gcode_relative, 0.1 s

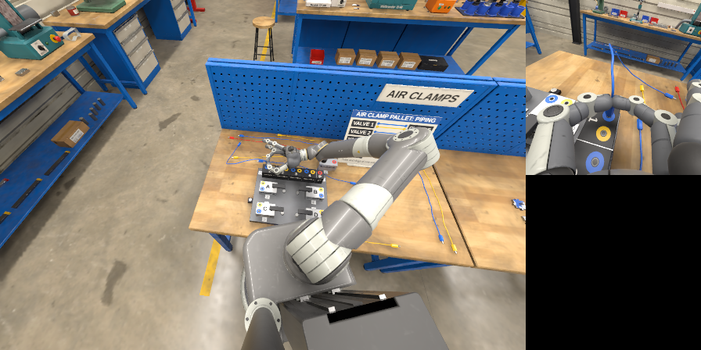R 542 19 118, 14 95 -28, 99 -11 12, 0, tips 0 -13 160, 30 116 164, 0 7 162, -30 116 164. Base. Camera 6 144 895, 51 -10 -85, -19 -98 0

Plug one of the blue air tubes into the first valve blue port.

G91 G1 X-0.2 Y-0.6 Z-1.1 A-0.9 B-0.8 C0.0 S0.0
M100 (thumb) 0.0 0.0 -1.0
M100 (middle) 0.0 -1.0 -1.0
